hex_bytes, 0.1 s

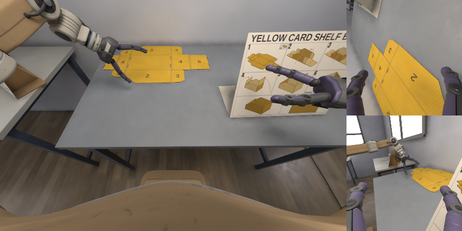R 254 205 233, -92 7 39, 39 13 91, 126, tips 0 -74 146, 0 74 147. L -166 325 470, 69 70 17, -57 68 -47, 126, tips 0 75 146, 0 -74 147. Base. Head 0 57. Camera 1237, 0 84 54, 100 0 0

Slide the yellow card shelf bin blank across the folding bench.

8008008008008008000008008008008008008007817F080E78D79D8BD000800800800800800800800800800800800
